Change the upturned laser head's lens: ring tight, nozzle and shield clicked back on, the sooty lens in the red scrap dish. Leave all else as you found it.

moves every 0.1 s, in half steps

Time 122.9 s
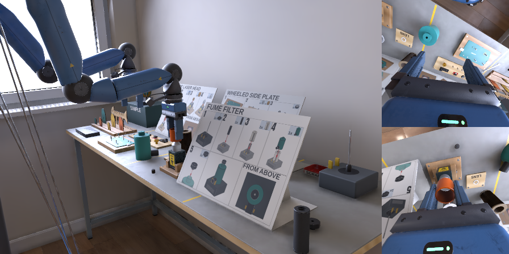C513 R482586544500600500443500582040e411531508 L433564607500600500424500565094e358520583

R503516496
R500508500
hold
hold
hold
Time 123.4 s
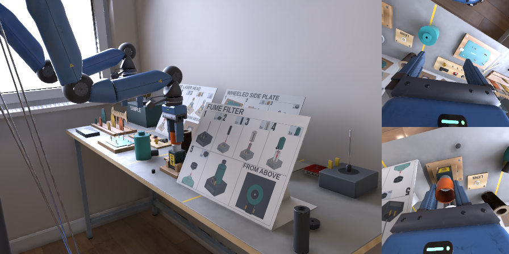C513 R482588544500600500443500582040e411531508 L433564607500600500424500565094e358520583

R500502500
R500504500
R500506500
R500508500
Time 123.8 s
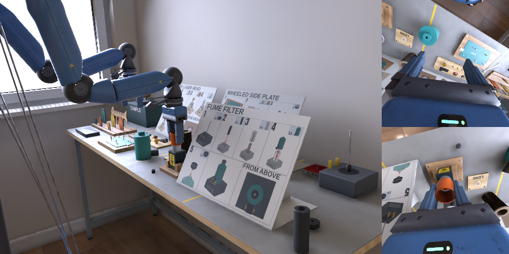C513 R482589544500600500443500582040e411531508 L433564607500600500424500565094e358520583

hold
hold
hold
R498518500
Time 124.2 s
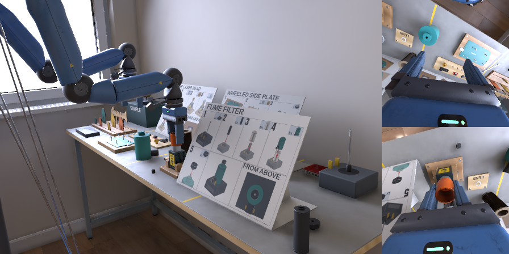C513 R483590544500600500443500582040e411531508 L433564607500600500424500565094e358520583

R498538500
R498540498
R500530498
R498528498
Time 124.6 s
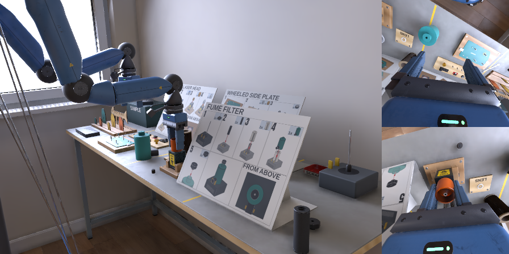C513 R482595544500600500443500582040e412531508 L433564607501600500424500565094e358520583

R498534498
hold
R496534497500500502500
hold
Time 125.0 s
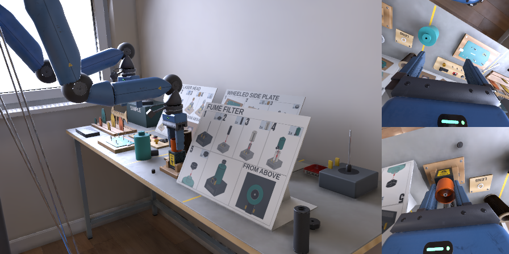C513 R482595544501600501443500582040e412531508 L432564607501600500424500565094e358520583

hold
R498514498
R498498498
R498496500
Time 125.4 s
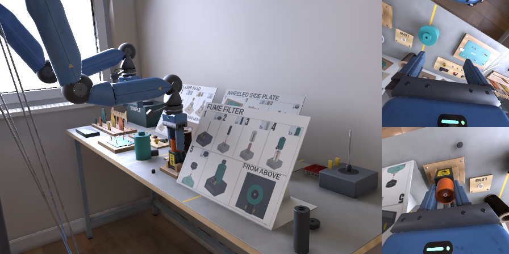C513 R482595544501600501443500582040e411531508 L433564607500600500424500565094e358520583

R498494500
hold
hold
R500494500500500502513
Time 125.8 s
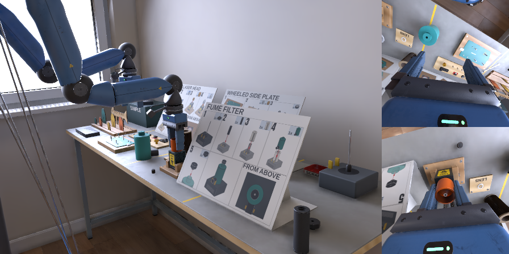C513 R482595544501600500443500582040e411531508 L433564607500600500424500565094e358520583

hold
hold
hold
hold
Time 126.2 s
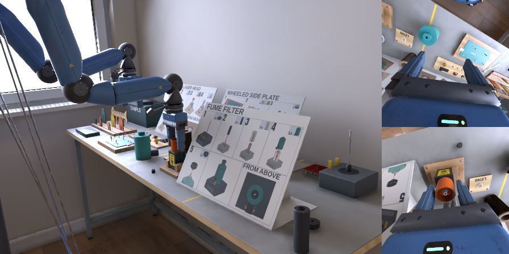C513 R482594544500600500443500582053e411531508 L433564607500600500424500565094e358520583

hold
hold
R498476500
R496446499
R488424500
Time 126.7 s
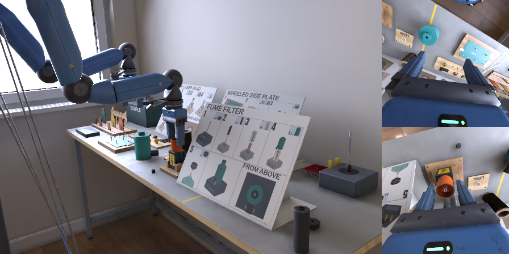C513 R482589544500600500443500582053e411531508 L433564607500600500424500565094e358520583

R474422500500500500477
R445456500
R425502503
R423542502
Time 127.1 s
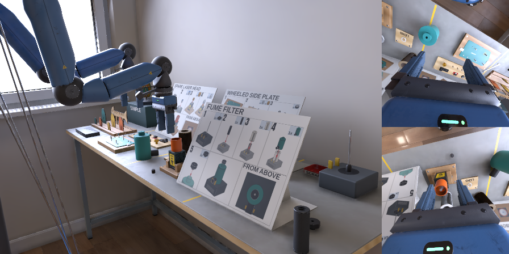C513 R474579544500600500444500583053e403533504 L433564607500600500424500565094e358520583

R435566502
R453582501
R467588501
R480586501
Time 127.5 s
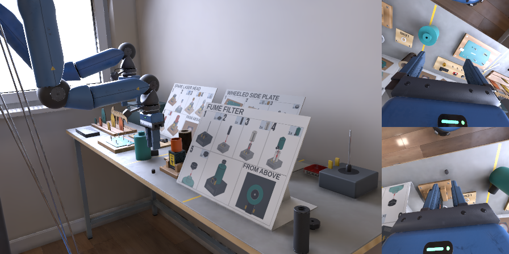C513 R461596545500600500444500583030e395533499 L433564607500600500424500565094e358520583

R488578500
R494562499
R498548500
R498532500
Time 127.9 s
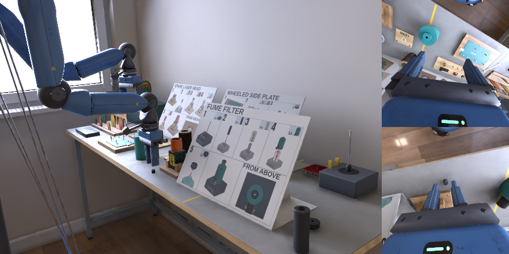C513 R459611545500600500443500582030e396533500 L433564607500600500424500565094e358520583

R500520500
R500510500
R500502500
hold
hold
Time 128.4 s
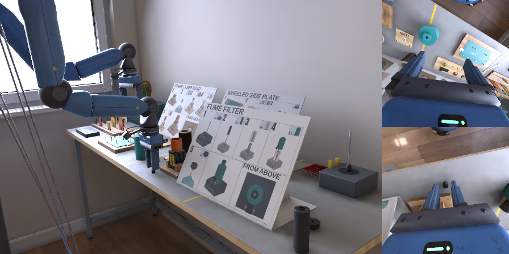C513 R459614545500600500443500582030e396533500 L433564607500600500424500565094e358520583

R502506500500520500500
R504514501500536500500
R504514503500526500500
R502510502500508500480
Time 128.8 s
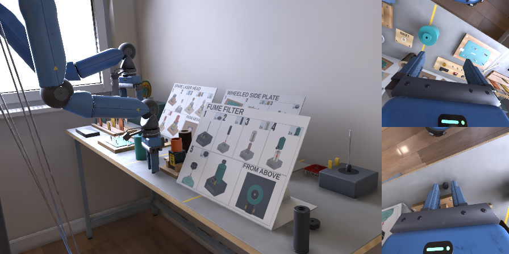C513 R459616545500600500458500591030e397533501 L433564607500600500424500565094e358520583

R500504500
R498502498
hold
hold
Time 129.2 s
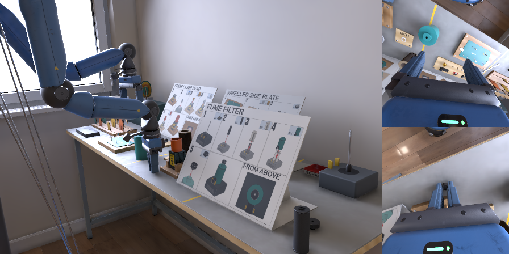C513 R459617545500600500458500591013e398533501 L433564607500600500424500565094e358520583

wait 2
R500500500500500500497
R500500500500500500497
R500500500500500500497
R500500500500500500497
R500484500500500500497 L496492510500496500500
R500458500500500500497 L494480525500492498500
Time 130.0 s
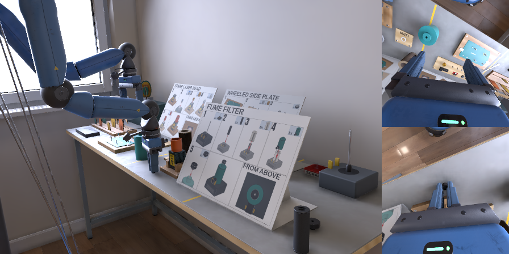C513 R459616545500600500458500591013e397533501 L433563608500600500423500564094e358520584

R506432503500490500497 L489468543503488496500
R515414506500470500497 L483458556503486496500
R527406510500456500497 L481456560501486496500
R540406514498450500497 L483458556501486496500
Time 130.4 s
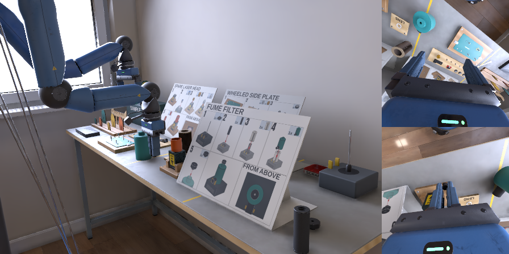C513 R463598546500600501442500581013e397533501 L430555619503600501417502556094e357519588

R550410518498450500497 L487466545503490496500
R556416519500452500497 L491476531
R562420520500452500497 L493486517500498500500
R566424520500450500497
